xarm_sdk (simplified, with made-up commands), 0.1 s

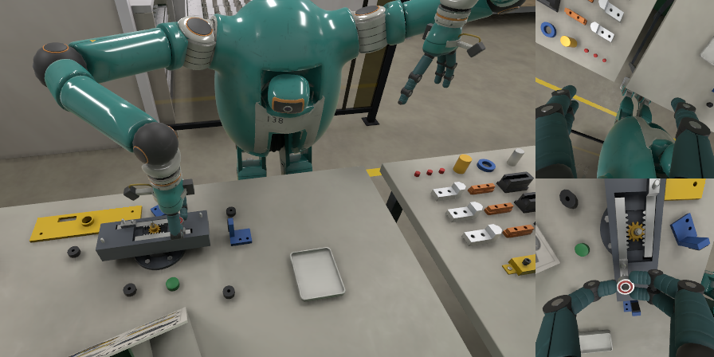R 437 -318 954, -6 0 -100, -100 1 6, 13, tips 0 -17 129, 12 13 131, -12 13 131. L 300 270 1152, 1 0 -100, 42 -91 1, 126, tips 0 75 145, 12 -74 147, -12 -74 147. Base. Camera 918 -227 1548, -70 15 -70, 19 98 2
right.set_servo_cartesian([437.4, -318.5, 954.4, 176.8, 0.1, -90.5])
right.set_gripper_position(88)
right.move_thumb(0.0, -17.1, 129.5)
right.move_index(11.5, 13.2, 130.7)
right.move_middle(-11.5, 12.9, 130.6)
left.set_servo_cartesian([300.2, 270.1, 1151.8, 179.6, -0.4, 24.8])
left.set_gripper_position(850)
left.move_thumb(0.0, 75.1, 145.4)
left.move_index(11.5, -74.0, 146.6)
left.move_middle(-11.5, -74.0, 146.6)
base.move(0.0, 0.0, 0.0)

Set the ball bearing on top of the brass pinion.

right.set_servo_cartesian([436.4, -322.3, 963.4, 176.8, 0.1, -90.5])
right.set_gripper_position(0)
right.move_thumb(0.0, -13.4, 127.6)
right.move_index(11.5, 9.6, 129.3)
right.move_middle(-11.5, 10.2, 129.3)
left.set_servo_cartesian([299.9, 270.3, 1151.9, 179.6, -0.5, 24.8])
base.move(0.0, -0.1, 0.0)
